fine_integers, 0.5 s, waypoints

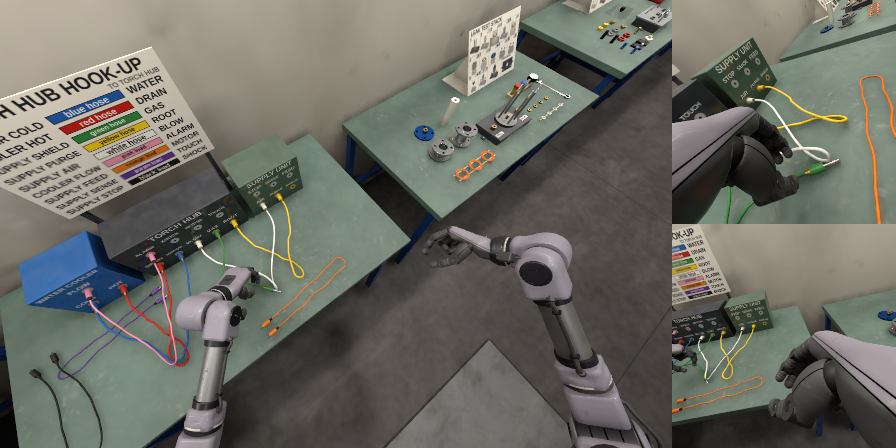R 420 -242 278, -28 63 -72, 95 27 -14, 23, tips 15 28 124, 22 66 125, 5 66 125, -11 40 66, -27 38 59. L 385 262 88, -1 -13 -99, -99 12 0, 23, tips 15 -28 124, 22 -66 126, 5 -66 125, -11 -40 66, -27 -38 59. Base. Head 0 64. Camera 222 0 873, 44 0 -90, 0 -100 0
41993,-24206,27799,-15171,-18842,-4449,2275,1520,2821,12437,2216,6598,12542,500,6594,12533,-1134,4039,6588,-2711,3791,5931,38501,26189,8813,20149,-22769,1418,2320,1460,-2771,12391,2214,-6586,12570,500,-6595,12489,-1130,-3987,6554,-2706,-3766,5914,0,0,0,3,11159

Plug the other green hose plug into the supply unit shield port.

42000,-24220,27804,-15175,-18843,-4452,2298,1506,2751,12441,2273,6643,12524,500,6632,12551,-1155,4037,6597,-2740,3784,5940,38075,25785,5960,18648,-24109,1762,2302,1393,-2827,12399,2207,-6582,12571,500,-6629,12517,-1151,-3984,6564,-2738,-3768,5874,-2,4,0,15,11158
